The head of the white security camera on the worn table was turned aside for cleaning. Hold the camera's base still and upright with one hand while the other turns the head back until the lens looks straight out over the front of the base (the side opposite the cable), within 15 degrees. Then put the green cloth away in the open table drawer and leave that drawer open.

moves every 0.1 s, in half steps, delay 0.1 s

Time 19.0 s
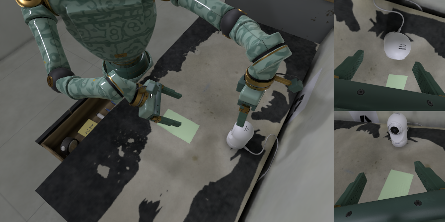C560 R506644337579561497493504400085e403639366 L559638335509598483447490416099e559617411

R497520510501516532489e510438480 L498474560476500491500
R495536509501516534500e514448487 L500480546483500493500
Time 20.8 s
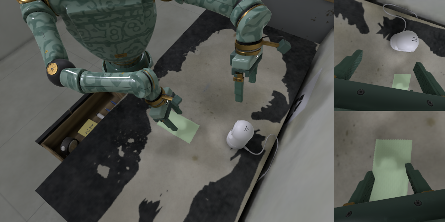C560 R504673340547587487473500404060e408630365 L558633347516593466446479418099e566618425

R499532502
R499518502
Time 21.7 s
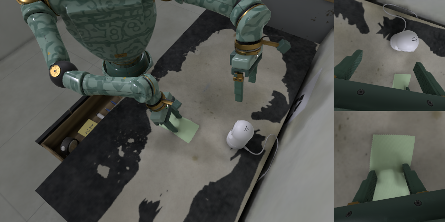C560 R504678340548587487473500404050e408633366 L558633347516593466446479418099e566618425

R504506499499500502490
R504506499499500502490
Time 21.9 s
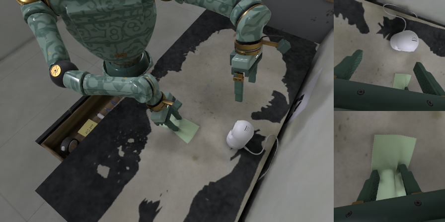C560 R504678340547587487473500404040e408633366 L558633347516593466446479418099e566618425

R504506499500500500490
R503506497500502500490
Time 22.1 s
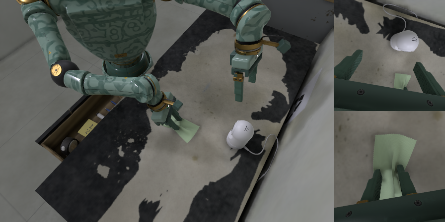C560 R505678340547587487474500404026e409633367 L558633347516593466446479418099e566618425

R501506498500502500490
R501506498499500502490
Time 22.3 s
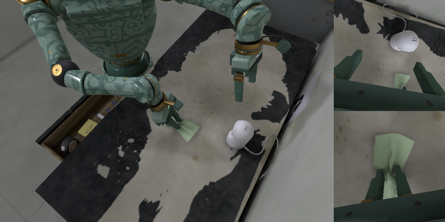C560 R505678340547587487473500404021e409633367 L558633347516593466446479418099e566618425

R500506500499500502492
R500506500499500502494
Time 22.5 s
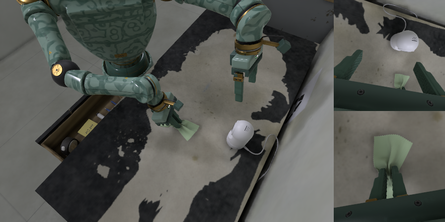C560 R506678340547587487473500404011e410633367 L558633347516593466446479418099e566618425

hold
R498506499500500500500
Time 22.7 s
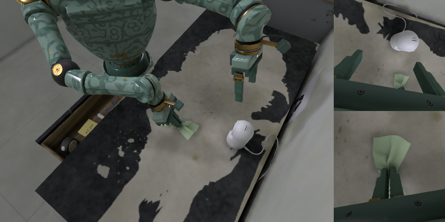C560 R506678340547587486473500404005e410633367 L558633347516593466446479418099e566618425

hold
hold
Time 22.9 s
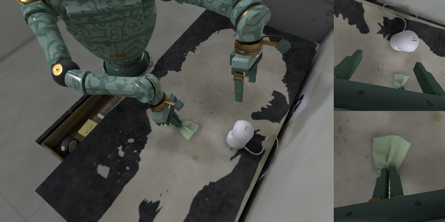C560 R506678340547587486473499404005e410633367 L558633347516593466446479418099e566618425

R496488501501500502490
R491466502
